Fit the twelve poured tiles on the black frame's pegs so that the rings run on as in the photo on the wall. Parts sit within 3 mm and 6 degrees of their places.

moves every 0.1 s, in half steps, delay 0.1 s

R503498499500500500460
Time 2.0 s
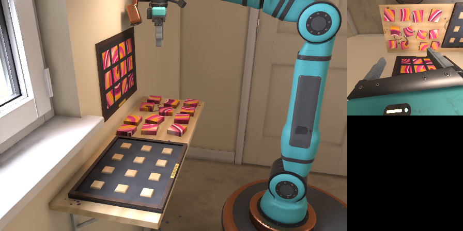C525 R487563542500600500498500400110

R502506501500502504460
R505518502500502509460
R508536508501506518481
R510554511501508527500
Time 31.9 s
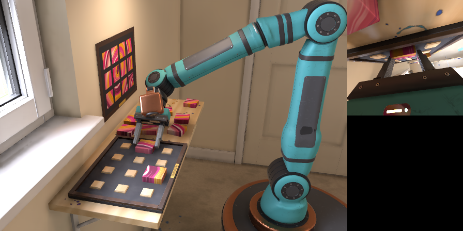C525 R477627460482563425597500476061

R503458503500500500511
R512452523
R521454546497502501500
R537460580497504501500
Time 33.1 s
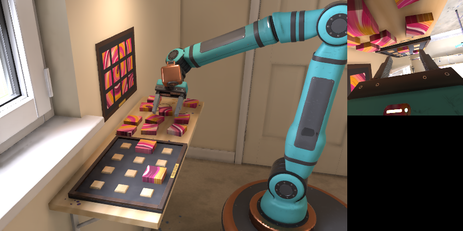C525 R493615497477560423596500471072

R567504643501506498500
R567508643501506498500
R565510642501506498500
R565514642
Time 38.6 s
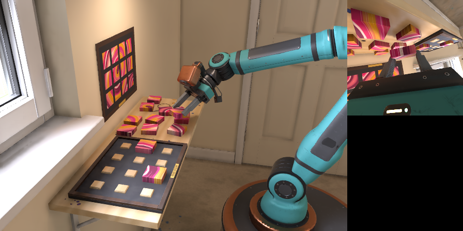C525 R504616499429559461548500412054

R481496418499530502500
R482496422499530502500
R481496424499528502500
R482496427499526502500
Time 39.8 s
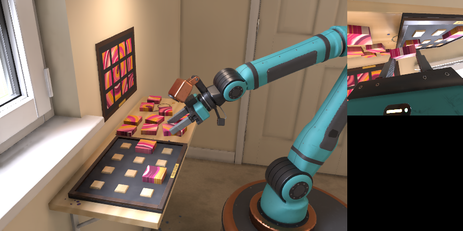C525 R496616468420559491511500401054

R479500428500526500500
R477502418500530500500
R474506406499534502500
R473510397499536502500
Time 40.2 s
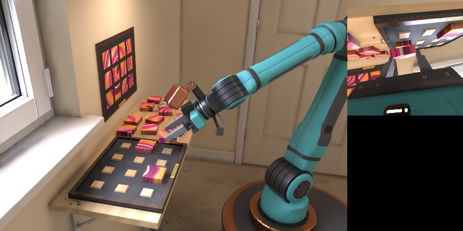C525 R493617457420560503497500400054

R475516402499534502500
R481520420498528499500
R488518447498520499500
R496512470
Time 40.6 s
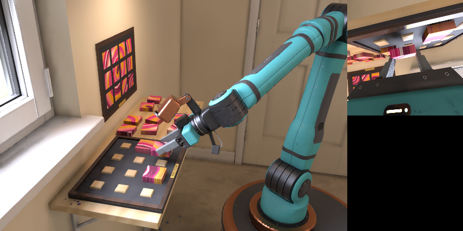C525 R489619443422560517479500402054

hold
R502502496
hold
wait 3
R503508499
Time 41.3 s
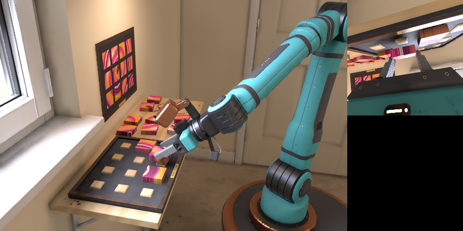C525 R489621440423560519476500403054

R504518500
R504526500502500501500
R503526499
R502522501
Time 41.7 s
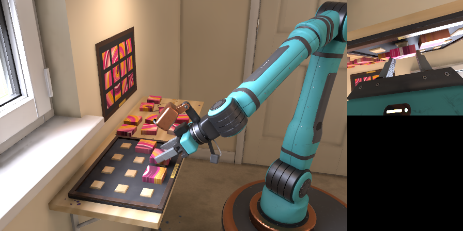C525 R489624440422560519476500403054

R502516501
R502512501
R502508501
R502506501
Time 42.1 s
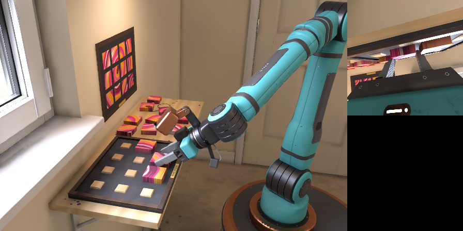C525 R489627440422560519476500403054

hold
hold
hold
R502500501500500500510
R502500501500500500504
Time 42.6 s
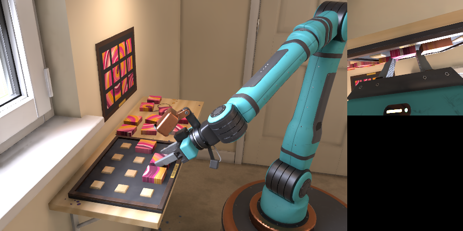C525 R489627440422560519476500403054

hold
hold
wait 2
R502488501
R502478501
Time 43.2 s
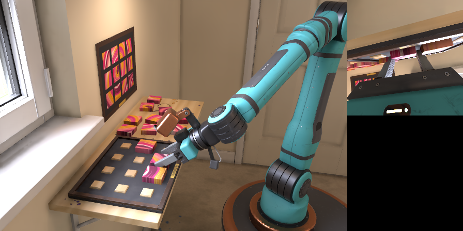C525 R489627440422560519476500403058

R502466501
R502458505500500500514
R503452523500498500500
R503452549500496500500
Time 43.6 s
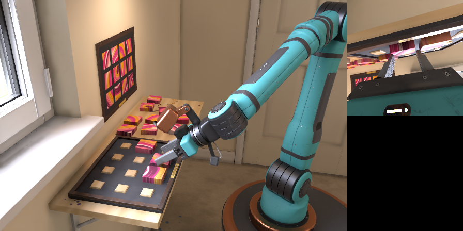C525 R489624440422560519476500403068

R504458587499494502500
R505468618501490503500
R505476638501488503500
R505482644501488503500
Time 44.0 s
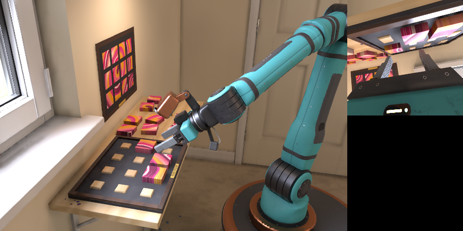C525 R489618451422560517479500402072

R506488642501490503500
R505492638501490503500
R505494629501490503500
R504498620501492503500
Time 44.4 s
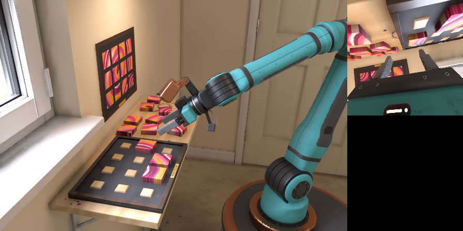C525 R489616473420559512485500401072

R504498611501492503500
R505500605501494503500
R504500600500494500500
R502502595500494500500
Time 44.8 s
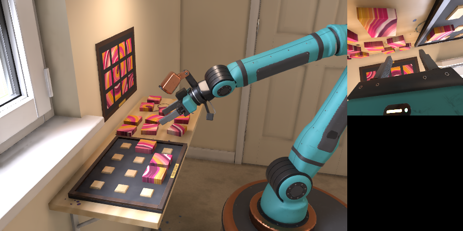C525 R490616490420559507491500400072

R503502593500494500500
R501504592502494501500
R503506599502492501500
R503508608502492501500
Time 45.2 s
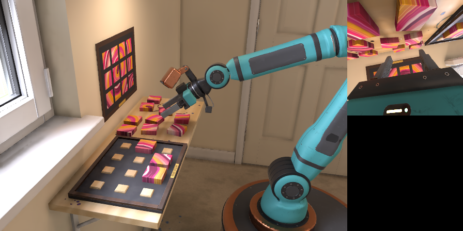C525 R490617505420559504494499400072

R502512616502490501500
R502518621500490500500
R501524618501490498500
R501528598
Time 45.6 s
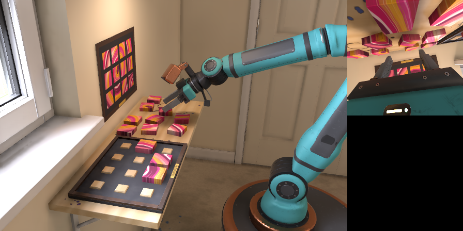C525 R491619522420560500499500400072

R502530571
R502522540
hold
R503502508
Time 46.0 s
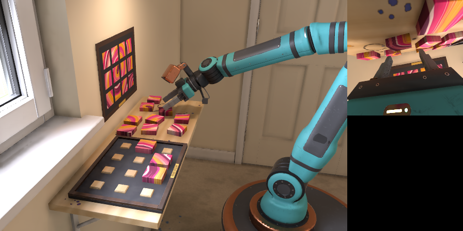C525 R490623534420560498502500400072

hold
hold
R502498501500498500500
hold
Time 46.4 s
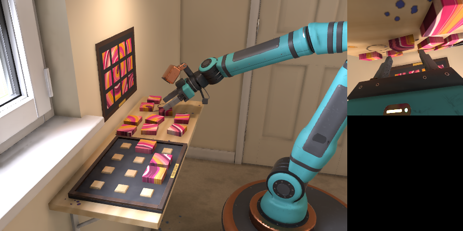C525 R491624536420560498502500400072

hold
hold
R501508498
R502516496
R502524496
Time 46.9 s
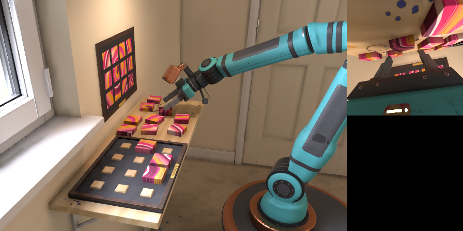C525 R491624536420560498503500400072

R503526499
R503522499
R503516499
R503508499
